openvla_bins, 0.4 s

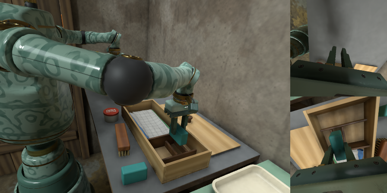R 125 125 624, -4 92 39, -92 12 -38, 32. L -184 -147 1040, -3 92 39, 92 -13 37, 16. Base. Camera 1263, 3 -92 -39

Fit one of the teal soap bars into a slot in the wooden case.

127 134 130 128 126 127 62 128 128 128 128 128 128 38 128 128 128
